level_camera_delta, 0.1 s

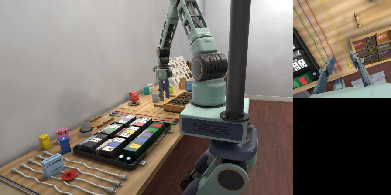R 90 352 1209, 0 100 0, 59 0 81, 58. Base. Camera 1235, -2 28 96, 100 7 0

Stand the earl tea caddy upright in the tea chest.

R450500462499504500500 B500500500
